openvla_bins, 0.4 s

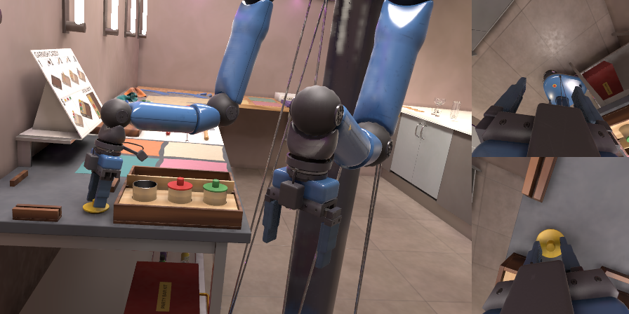R -352 108 1031, -26 96 13, -61 -27 75, 38. L 98 145 667, -10 96 26, -74 -25 63, 94. Base. Camera 1286, 10 -96 -26

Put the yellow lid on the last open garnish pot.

128 129 128 128 126 127 104 128 128 128 128 128 128 255 128 128 128
